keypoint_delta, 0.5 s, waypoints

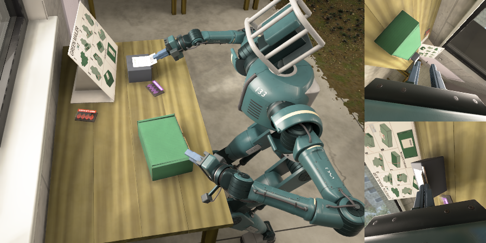R -93 1019 1377, -88 46 -15, 45 89 9, 1. L 58 913 712, -64 27 71, -45 -89 -6, 25. Base. Camera 1111, 2 73 69, 100 -3 0

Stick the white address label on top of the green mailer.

R500494499505508502502500502 L500500500499501501499501501 B500500500
